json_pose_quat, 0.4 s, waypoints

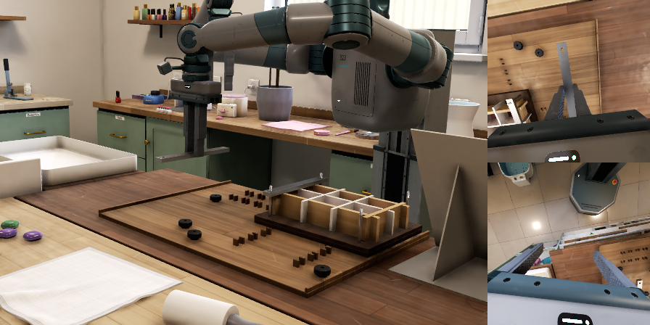R 468 -233 273, 0 0 -100, 0 100 0, 128. L 707 150 154, 1 0 -100, 33 -94 0, 21. Base. Camera 1249 1432 425, -46 -87 -21, -89 46 3
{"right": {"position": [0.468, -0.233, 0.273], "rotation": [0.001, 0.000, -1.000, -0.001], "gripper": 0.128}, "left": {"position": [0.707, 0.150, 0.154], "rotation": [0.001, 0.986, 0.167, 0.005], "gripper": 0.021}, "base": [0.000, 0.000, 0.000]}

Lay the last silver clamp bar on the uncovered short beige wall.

{"right": {"position": [0.468, -0.232, 0.273], "rotation": [0.001, 0.000, -1.000, 0.000]}, "left": {"position": [0.610, 0.284, 0.186], "rotation": [0.000, 0.986, 0.167, -0.002], "gripper": 0.000}}
